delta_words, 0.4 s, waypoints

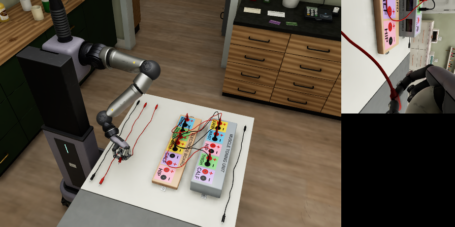R -214 1067 801, -15 77 -62, 97 0 -23, 2, tips 14 28 90, 17 48 92, 6 39 52, -8 37 46. Base. Camera 1185, 0 69 72, 100 -1 0

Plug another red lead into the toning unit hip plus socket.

R close 2t502511494i501488492m500499501r500500501 B435496500
